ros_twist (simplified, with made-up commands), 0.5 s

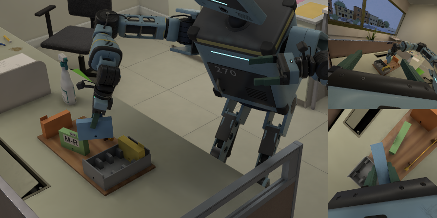R 571 -367 187, 24 -28 -93, -76 -65 0, 29. L 427 208 484, 53 -84 -7, -84 -54 8, 110. Base. Camera 1651 731 1164, -69 -49 -52, -56 83 -4

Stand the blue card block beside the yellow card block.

right_twist: {linear: {x: -0.018, y: 0.152, z: -0.020}, angular: {x: -0.11, y: -0.05, z: -1.30}}
right_gripper: {position: 0.021}
left_twist: {linear: {x: 0.000, y: 0.000, z: 0.000}, angular: {x: 0.00, y: 0.00, z: 0.00}}
left_gripper: {position: 0.110}
cmd_vel: {linear: {x: 0.000, y: 0.000}, angular: {z: 0.000}}
